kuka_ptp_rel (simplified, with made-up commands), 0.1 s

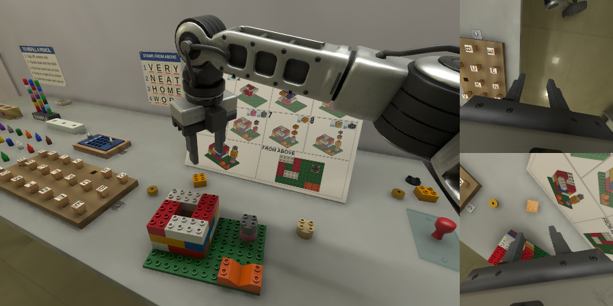R joints 105 1 -86 65 -86 94 27, 508 48 120, 17 4 -98, 60 -80 7, 50. L joints 128 81 -103 112 -75 110 -86, 340 380 122, 0 0 -100, -87 50 0, 44. Torso joints 217. Base. Head 0 30. Camera 130 0 336, 87 0 -50, 0 -100 0

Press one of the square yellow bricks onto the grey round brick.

R: PTP_REL {A1 -1.65, A2 -1.34, A3 -1.07, A4 -2.14, A5 -1.47, A6 -2.51, A7 5.50}
L: PTP_REL {A1 0.03, A2 -0.01, A3 0.02, A4 0.06, A5 0.02, A6 0.03, A7 0.06}
